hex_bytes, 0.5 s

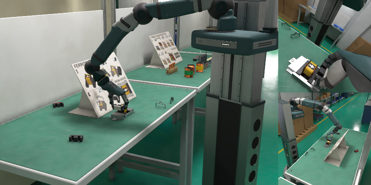R -103 544 1649, 8 98 19, 90 1 -43, 49, tips 15 13 125, 21 77 125, 4 78 125. Base. Camera 608, 0 28 96, 100 0 0

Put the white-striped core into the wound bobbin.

80380D87B7E97FC805A47800800800800800800800800800800800800
